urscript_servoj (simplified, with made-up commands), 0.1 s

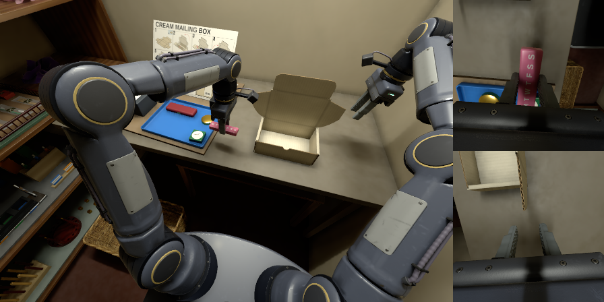R joints 3 46 13 29 -19 106 -89, 605 -268 168, -1 19 -98, 100 -1 -1, 34. L joints -19 24 -2 85 -19 78 -72, 477 152 104, 0 1 -100, -100 8 0, 29. Torso joints 359. Base. Head 16 52. Camera 45 20 545, 59 17 -79, 28 -96 0
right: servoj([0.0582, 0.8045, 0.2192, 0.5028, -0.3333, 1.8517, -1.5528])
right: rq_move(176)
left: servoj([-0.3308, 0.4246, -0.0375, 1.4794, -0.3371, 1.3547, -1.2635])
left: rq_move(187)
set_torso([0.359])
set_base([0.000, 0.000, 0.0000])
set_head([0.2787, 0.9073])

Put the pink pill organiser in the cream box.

right: servoj([0.0590, 0.8043, 0.2194, 0.5042, -0.3327, 1.8506, -1.5527])
left: servoj([-0.4266, 0.5242, -0.0238, 1.3881, -0.3182, 1.3771, -1.1355])
left: rq_move(199)
